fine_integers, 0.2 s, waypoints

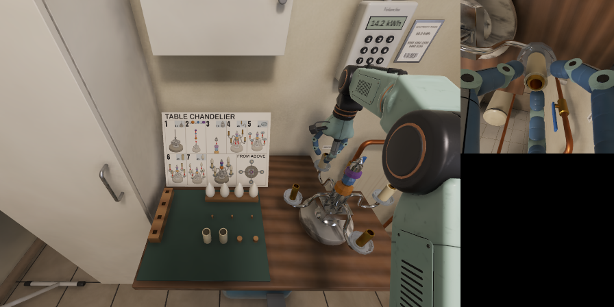R 560 -120 194, -3 2 -100, 96 -26 -4, 33, tips 0 -25 146, 21 12 146, -21 12 146. Base. Head 0 41. Camera 60 210 636, 75 0 -66, 0 -100 0
55978,-11983,19445,-24664,-18893,235,3337,0,-2510,14634,2127,1211,14638,-2127,1212,14606,0,0,0,-3,7164

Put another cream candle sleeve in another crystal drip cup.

55879,-11184,22044,-24677,-18905,215,3692,0,-2685,14633,2220,1238,14630,-2298,1295,14606,-22,20,0,-5,7164
